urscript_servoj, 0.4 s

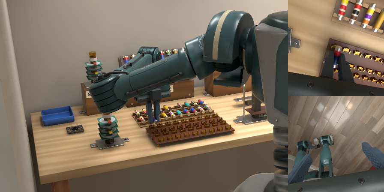R joints -7 118 27 129 123 -87 46, 306 -294 289, 0 0 -100, 0 -100 0, 110. L joints -52 56 53 113 71 -94 -135, 229 539 52, 0 -1 -100, 76 -65 1, 11. Torso joints 377. Base. Camera -1017 -179 648, 81 48 -34, 49 -87 -7
servoj([-0.1143, 2.0597, 0.4719, 2.2433, 2.1549, -1.5126, 0.8010]) # right
rq_move(0) # right
servoj([-0.9093, 0.9823, 0.9276, 1.9663, 1.2340, -1.6421, -2.3612]) # left
rq_move(230) # left
set_torso([0.377])
set_base([0.000, 0.000, 0.0000])

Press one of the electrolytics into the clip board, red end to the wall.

servoj([-0.9280, 0.9657, 0.9226, 1.9756, 1.2241, -1.6221, -2.4560]) # left
rq_move(254) # left
